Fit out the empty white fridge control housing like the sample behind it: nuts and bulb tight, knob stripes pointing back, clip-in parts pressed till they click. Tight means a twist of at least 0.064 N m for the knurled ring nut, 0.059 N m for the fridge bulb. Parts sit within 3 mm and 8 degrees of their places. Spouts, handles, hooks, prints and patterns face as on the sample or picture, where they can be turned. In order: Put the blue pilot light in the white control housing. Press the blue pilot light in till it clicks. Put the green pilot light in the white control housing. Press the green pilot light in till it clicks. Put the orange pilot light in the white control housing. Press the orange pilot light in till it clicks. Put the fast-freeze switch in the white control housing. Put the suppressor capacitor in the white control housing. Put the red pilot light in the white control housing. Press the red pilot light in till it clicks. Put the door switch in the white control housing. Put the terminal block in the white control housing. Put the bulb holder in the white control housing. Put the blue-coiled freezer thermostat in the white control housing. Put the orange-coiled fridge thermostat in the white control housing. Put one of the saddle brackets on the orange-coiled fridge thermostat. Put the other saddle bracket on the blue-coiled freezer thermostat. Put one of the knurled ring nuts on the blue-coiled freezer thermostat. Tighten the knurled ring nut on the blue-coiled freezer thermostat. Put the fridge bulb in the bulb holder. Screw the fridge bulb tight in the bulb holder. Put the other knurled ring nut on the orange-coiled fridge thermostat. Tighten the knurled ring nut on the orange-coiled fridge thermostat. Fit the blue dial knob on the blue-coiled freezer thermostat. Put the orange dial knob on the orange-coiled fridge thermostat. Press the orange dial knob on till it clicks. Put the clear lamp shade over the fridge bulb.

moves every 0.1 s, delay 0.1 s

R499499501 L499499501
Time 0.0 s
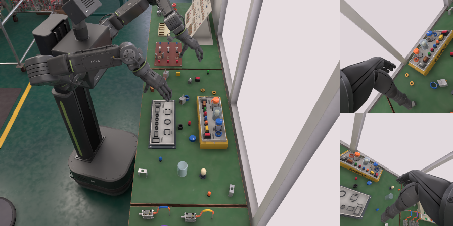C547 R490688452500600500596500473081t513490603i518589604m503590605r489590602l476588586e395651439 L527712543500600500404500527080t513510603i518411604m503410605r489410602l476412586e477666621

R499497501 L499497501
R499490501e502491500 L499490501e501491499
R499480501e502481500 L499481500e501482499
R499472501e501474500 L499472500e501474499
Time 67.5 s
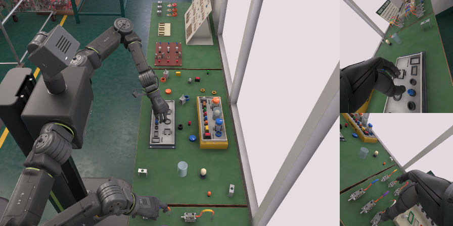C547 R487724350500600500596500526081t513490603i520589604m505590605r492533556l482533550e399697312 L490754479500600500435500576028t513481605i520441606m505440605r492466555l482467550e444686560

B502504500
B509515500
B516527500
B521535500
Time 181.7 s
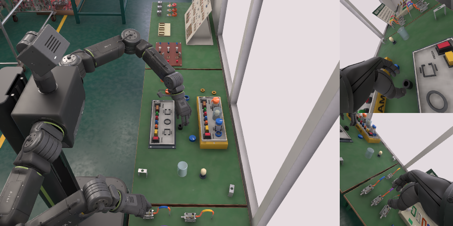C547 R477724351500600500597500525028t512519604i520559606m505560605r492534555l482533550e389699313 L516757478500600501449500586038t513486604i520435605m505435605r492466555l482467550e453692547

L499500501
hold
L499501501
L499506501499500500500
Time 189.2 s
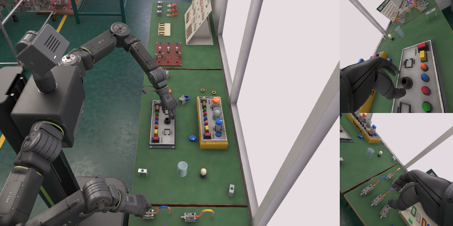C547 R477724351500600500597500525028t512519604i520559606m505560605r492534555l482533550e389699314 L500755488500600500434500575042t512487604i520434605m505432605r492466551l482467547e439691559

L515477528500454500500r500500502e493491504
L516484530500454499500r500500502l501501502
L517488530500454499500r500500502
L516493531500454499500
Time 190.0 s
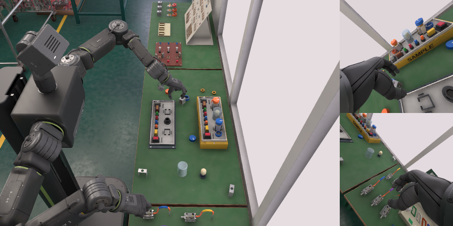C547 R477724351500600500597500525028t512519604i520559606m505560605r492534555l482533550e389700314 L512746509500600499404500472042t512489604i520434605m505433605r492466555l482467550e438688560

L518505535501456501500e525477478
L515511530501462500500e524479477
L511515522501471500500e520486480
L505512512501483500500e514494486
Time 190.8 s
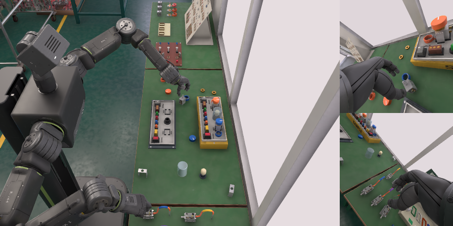C547 R477724351500600500597500525028t512519604i520559606m505560605r492534555l482533550e389699314 L519750522500600500437500422042t512489604i520434605m505433605r492466555l482467550e449680550

L499501501
L499507500500499500500
L499513500499499500500
L499520500
L499523501
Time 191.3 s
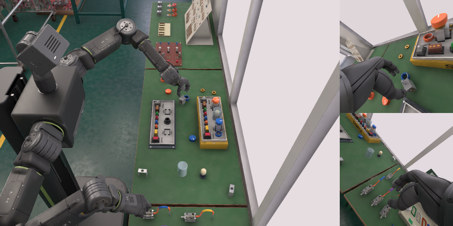C547 R477724351500600500597500525028t512519604i520559606m505560605r492534555l482533550e389699314 L519753522500600500438500421042t512489604i520434605m505433605r492466555l482467550e449681550

L499522501500499500500
L499518501
L499512500
L499508500
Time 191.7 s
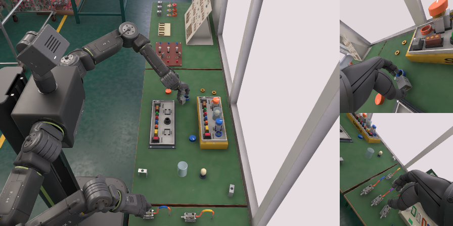C547 R477724351500600500597500525028t512519604i520559606m505560605r492534555l482533550e389699314 L519761523500600500439500421042t512489604i520434605m505433605r492466555l482467550e451685549

hold
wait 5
L499499501
hold
hold
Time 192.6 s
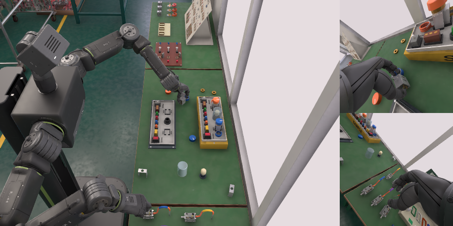C547 R477724351500600500597500525028t512519604i520559606m505560605r492534555l482533550e389699314 L519763523500600500439500421042t512489604i520434605m505433605r492466555l482467550e452686548

hold
Lt500495500i500505500m500504500
hold
Lt500495500i500505500m500504500
Lt500496500i500504500m500504500
Lt500496500i500504500m500504500
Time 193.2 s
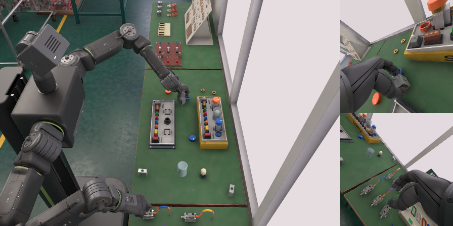C547 R477724351500600500597500525028t512519604i520559606m505560605r492534555l482533550e389699314 L519763523500600500439500421034t512485604i520438605m505437605r492466555l482467550e451686548

Li500504500m500504500
Lt500497500i500504500m500504500
Lt500496500i500499500m500504500
Lt500501500i500499500m500504500
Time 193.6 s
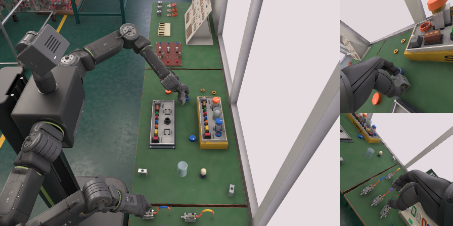C547 R477724351500600500597500525028t512519604i520559606m505560605r492534555l482533550e389699314 L519763523500600500439500421027t512481604i520442605m505442605r492466555l482467550e451686548

Lt501497500i500503500m500501500
Lt501488497i499508498m500505498r500500498l500499499
Lt502479494i499511497m500508497l500500498
L499497501t502477493i499511497m500509496r500500497
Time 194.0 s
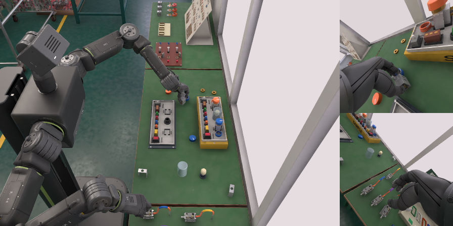C547 R477724351500600500597500525028t512519604i520559606m505560605r492534555l482533550e389699314 L519763523500600500439500421024t513480604i520443605m505443605r492466554l482467549e451686548

L499494500i499511497m500510496l501500498
L499488500r500500498l501500498e499492500
L499481500r500500498e498490501
L498481500r500500498l500500498e498491501
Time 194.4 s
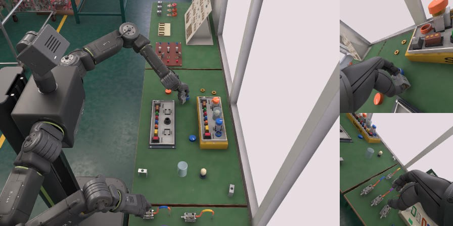C547 R477724351500600500597500525028t512519604i520559606m505560605r492534555l482533550e389699314 L519760523500600500439500421023t512479604i520443605m506444605r492466552l483467547e451685549

L499487501e498494501
Lr500500498l500500498
L499498501
L499499500
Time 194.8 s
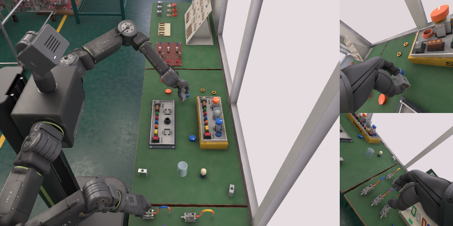C547 R477724351500600500597500525028t512519604i520559606m505560605r492534555l482533550e389699314 L519756523500600500439500421023t513479604i520443605m506444605r492466550l482467545e450682549

Lr499499498l500499499
L497494496500506500500
L495486489500516500500
L491481480500528500500
L488483471500537500500
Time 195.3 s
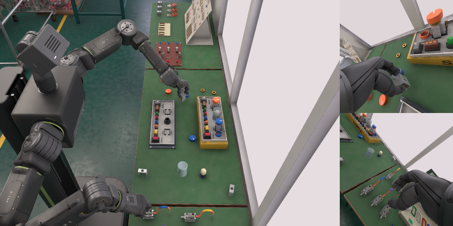C547 R477724351500600500597500525028t512519604i520559606m505560605r492534555l482533550e389699314 L518754521500600500433500426023t513479604i520443605m506444605r491466548l482466544e449682550

L486488466500542500500r500499499l500499499e485494512
L486492465500544500500e486499511
L487495466499545500500e486506512
L487497468499545500500e487507511
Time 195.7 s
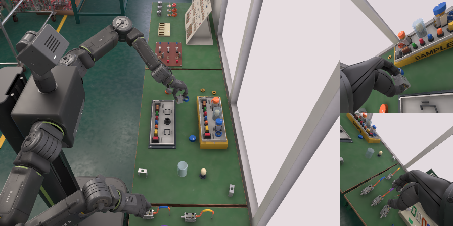C547 R477724351500600500597500525028t512519604i520559606m505560605r492534555l482533550e389699314 L514750510500600501406500465023t513479604i520443605m506444605r491465547l482465543e444680555

L488498469499545500500e491502507
L487499470499545500500e495498503
L488499470499546500500
L488499470499545499500
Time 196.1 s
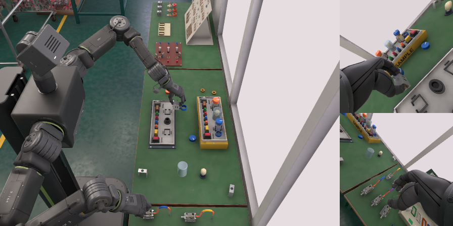C547 R477724351500600500597500525028t512519604i520559606m505560605r492534555l482533550e389700314 L510749499499600501402499520023t513479604i520443605m506444605r492465547l482465543e440681557

L488500469499545499500e507505496
L488501469499545500500
L488502468499545500500
L488503467499545500500
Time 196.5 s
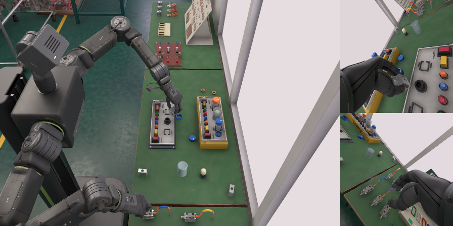C547 R477724351500600500597500525028t512519604i520559606m505560605r492534555l482533550e389699314 L506749488500600501428499569023t513479604i520443605m506444605r492465547l482465543e442681556

L487507465499545500500
L486511463499545500500
L487516468499539500500
L491520479499528500500
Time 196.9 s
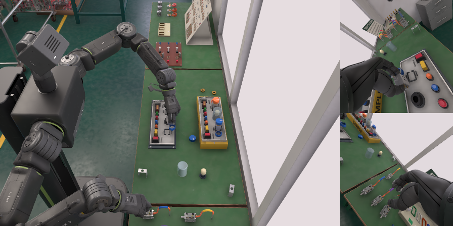C547 R477724351500600500597500525028t512519604i520559606m505560605r492534555l482533550e389699314 L502752475500600501475499597023t512479604i520443605m506444605r492465547l482465543e450687550

L494518490499517500500e512514487
Le507504493
L498503500
hold
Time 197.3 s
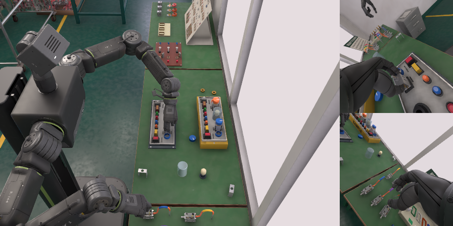C547 R477724351500600500597500525028t512519604i520559606m505560605r492534555l482533550e389699314 L500758469500600500502500600023t512479604i520443605m506444605r492465547l482465543e455692545

hold
hold
L500500500
L500501500500501500500
L500504500
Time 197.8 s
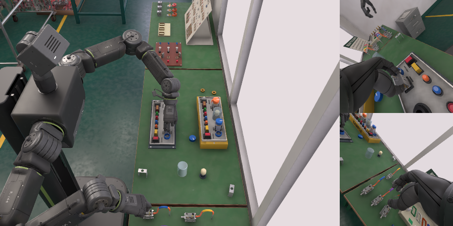C547 R477724351500600500597500525028t512519604i520559606m505560605r492534555l482533550e389699314 L500758469500600500502500600023t512479604i520443605m506444605r492465547l482465543e455692545

L499506501
L499507501
L499505501
L499503500
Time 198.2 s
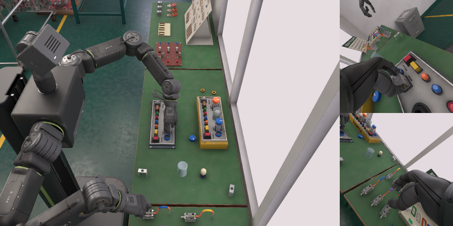C547 R477724351500600500597500525028t512519604i520559606m505560605r492534555l482533550e389699314 L500760469500600500503500600023t513479604i520443605m506444605r492465547l482465543e456693544

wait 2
L499500501t501489498i499506499m500505499
L499499501t500499500i500499500m500500501
Lt500501500m500499500
Lt500501500i500498500m500498500
Lt500502500i500498500m500498499
L499497501t500502500i500497500m500497500
L499485500t500507500i500493500m500493500r500500502l500501503
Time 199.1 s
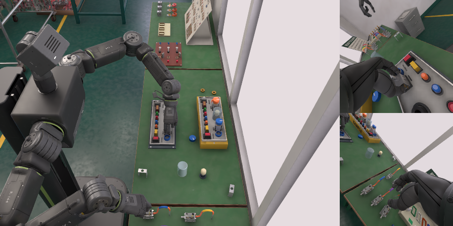C547 R477724351500600500597500525028t512519604i520559606m505560605r492534555l482533550e389699314 L500761469500600500503500600028t513482604i520441605m506441605r492465547l482465543e456694544

L499471502500498500500m500493500r500501503
L498461514500490500500i500495500r500501506l500501505
L498460530500481500500t500502500
L497468547500471500500e461480535
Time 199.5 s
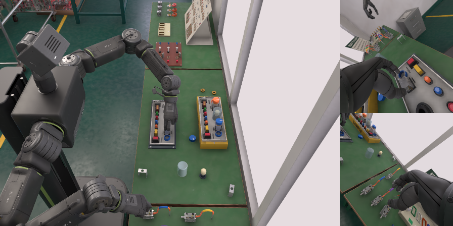C547 R477724351500600501597500525028t512519604i520559606m505560605r492534555l482533550e389699314 L500753471500600500499500600041t512488604i520434605m506434605r492466550l481466546e454690547

L497480558500463500500r500500502l500500501e453484537
L497490563500458500500r500500502l500500501
L497496564500455501500
L497498562500454501500
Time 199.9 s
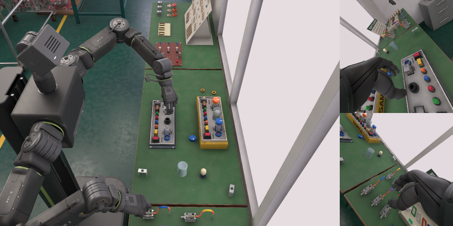C547 R476724351500600501597500525028t512519604i520559606m505560605r492534555l482533550e389700314 L499744489500600500458500591042t512489604i520434605m506434605r492466554l481466548e438684560

L498499560500454500500r500500501l501500501
L498500558500454500500
L498500557501453500500
L498500557501453500500l500501501
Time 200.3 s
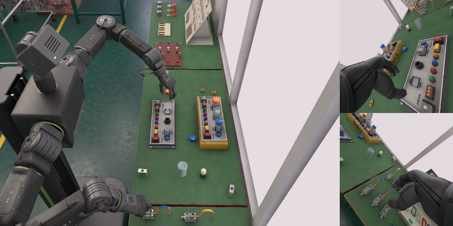C547 R477724351500600500597500525028t512519604i520559606m505560605r492534555l482533550e389700314 L498743511500600499416500554042t512489604i520434605m506434605r492466555l482466549e420687568

L498499557501453500500
L498500557501453500500
L498500558501453500500
L498500559501453500500
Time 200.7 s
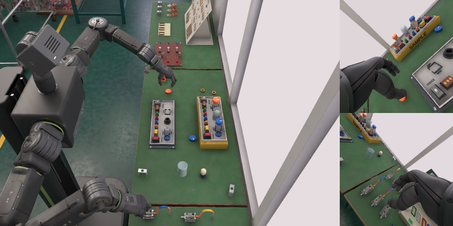C547 R477724351500600500597500525028t512519604i520559606m505560605r492534555l482533550e389700313 L498743531500600499400500499042t512489604i520434605m506434605r492466555l482467550e410691571

L498500561501453500500
L497501563501453500500e502497499
L497502565501455501500e506496498
L497506563502459501500e510496497
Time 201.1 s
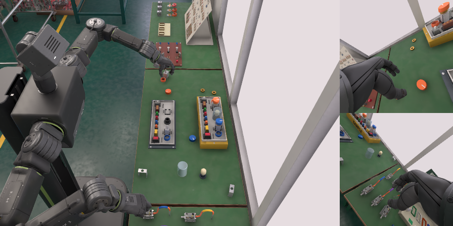C547 R477724351500600500597500525028t512519604i520559606m505560605r492534555l482533550e389699313 L497744552501600498417500445042t512489604i520434605m506434605r492466555l482467550e408691571

L498511558502464501500e512497498
L498515544502472501500e513497497
L498518529501480500500
L498513515501489500500
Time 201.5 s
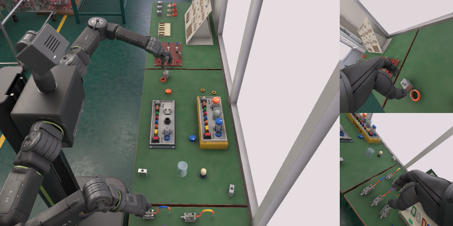C547 R477724352500600500597500525028t512519604i520559606m505560605r492534555l482533550e389699314 L496747573500600499450499414042t512489604i520434605m506434605r492466555l482467550e411690571

L499506506
hold
hold
hold
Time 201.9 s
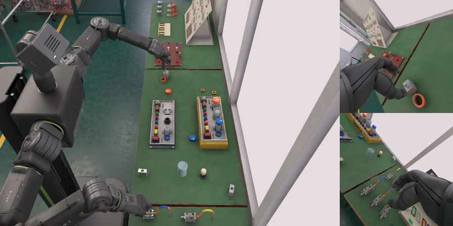C547 R477724351500600500597500525028t512519604i520559606m505560605r492534555l482533550e389699314 L496751577500600500458500409042t512489604i520434605m506434605r492466555l482467550e413690570

hold
L499507499500500501500
L499514499500499501500
L498520499
L499523499
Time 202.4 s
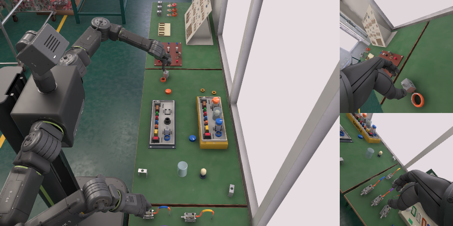C547 R477724351500600500597500525028t512519604i520559606m505560605r492534555l482533550e389699314 L496754576499600500459500409042t512489604i520434605m506434605r492466555l482467550e414690570

L499521499
L499518499
L499512500
L499507500
